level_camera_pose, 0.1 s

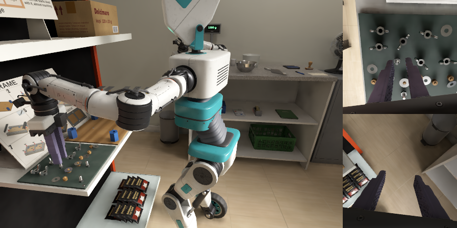R 26 302 1425, -25 89 38, 83 0 56, 58. L -381 397 551, -1 100 0, -2 0 100, 24. Base. Camera 435, -1 40 92, 100 1 0
R506576606475589538583500556058 L405599388499600500498500600024 B500500500

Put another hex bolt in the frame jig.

L405600386499600500498500600024
